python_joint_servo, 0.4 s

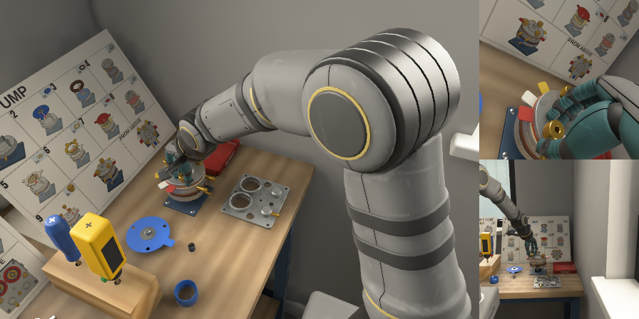R joints 26 16 0 115 -9 13 12, 477 -202 106, -1 1 -100, 86 -51 -2, 21, tips 12 22 105, 20 56 106, 6 57 105. Torso joints 572. Base. Camera 143 204 638, 33 -64 -69, -90 -43 -3
arm.servo_j([0.460, 0.281, -0.006, 2.014, -0.156, 0.221, 0.208])
arm.gripper.move(0.021)
arm.move_thumb(0.012, 0.022, 0.105)
arm.move_index(0.020, 0.056, 0.106)
arm.move_middle(0.006, 0.057, 0.105)
torso.move(0.572)
base.move(0.000, 0.000, 0.000)

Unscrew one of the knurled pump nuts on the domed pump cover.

arm.servo_j([-0.201, 0.444, -0.553, 1.852, -0.555, 0.647, 1.463])
arm.move_thumb(0.013, 0.022, 0.105)
arm.move_middle(0.005, 0.056, 0.105)
